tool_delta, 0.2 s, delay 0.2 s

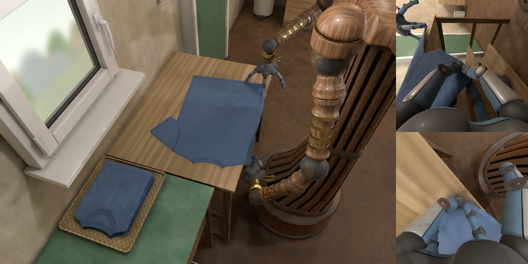R 342 1312 1446, 0 100 0, -25 0 -97, 0, tips 0 -8 179, 116 0 177, 0 11 179, -116 0 177. L 225 1492 1009, 1 20 98, 70 69 -15, 0, tips 0 9 180, 11 2 180, -2 -9 183, -13 -3 181. Base. Camera 2135, -4 77 63, 100 6 0

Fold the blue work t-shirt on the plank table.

Rt500533475i500500500m500456463r500500500 L516509493498500492500t500466474i456498461m502554456r549502458 B500500500
